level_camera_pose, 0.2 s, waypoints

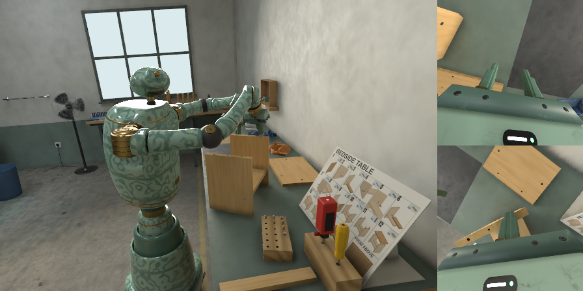R 186 336 1155, 27 91 32, 78 -1 -63, 0. L 89 431 1417, -1 100 0, -12 0 99, 50. Base. Camera 1443, -2 32 95, 100 7 0
R547584539527591532578499437000 L522608604499600500488500599050 B500500500

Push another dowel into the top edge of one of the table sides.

R547588539526591531578499437000 L523608604499600500488500599050
